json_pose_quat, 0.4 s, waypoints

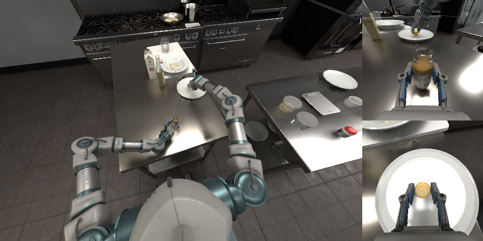R 798 -354 45, 66 -9 -75, -16 -99 -3, 38. L 494 -126 60, 69 -69 -22, -71 -71 0, 41. Base. Head -18 58. Camera 79 -25 751, 50 -17 -85, -31 -95 0
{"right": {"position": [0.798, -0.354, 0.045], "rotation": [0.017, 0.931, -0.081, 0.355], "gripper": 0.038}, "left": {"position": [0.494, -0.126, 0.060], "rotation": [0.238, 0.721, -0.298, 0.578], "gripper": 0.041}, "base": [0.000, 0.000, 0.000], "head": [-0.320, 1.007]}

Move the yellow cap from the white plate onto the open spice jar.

{"right": {"position": [0.755, -0.301, 0.097], "rotation": [-0.006, 0.935, -0.010, 0.355], "gripper": 0.027}, "left": {"position": [0.505, -0.087, 0.089], "rotation": [0.225, 0.726, -0.284, 0.584], "gripper": 0.030}}
